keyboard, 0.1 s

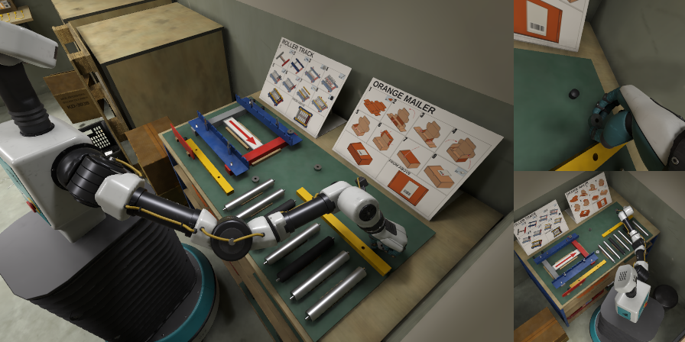R 313 731 372, 0 100 0, 98 0 -19, 19, tips 15 29 124, 23 65 125, 6 62 125, -10 40 61, -21 40 55. Base. Camera 757, -5 73 68, 100 6 0

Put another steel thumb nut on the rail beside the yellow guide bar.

> r3 x15 little 0 1 -2
